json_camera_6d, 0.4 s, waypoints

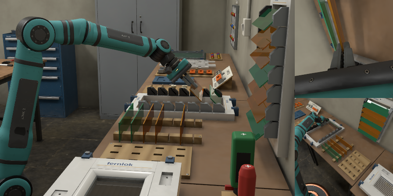R 209 -52 1646, 70 72 3, -69 66 28, 4. Base. Camera 483, -1 -97 -26
{"arm": {"position": [0.209, -0.052, 1.646], "rotation": [-0.182, 0.221, -0.958, -0.694, 0.662, 0.285], "gripper": 0.004}, "base": [0.000, 0.000, 0.000]}

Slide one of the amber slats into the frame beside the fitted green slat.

{"arm": {"position": [0.215, -0.046, 1.647], "rotation": [-0.180, 0.221, -0.958, -0.699, 0.657, 0.283], "gripper": 0.000}, "base": [0.000, 0.000, 0.000]}
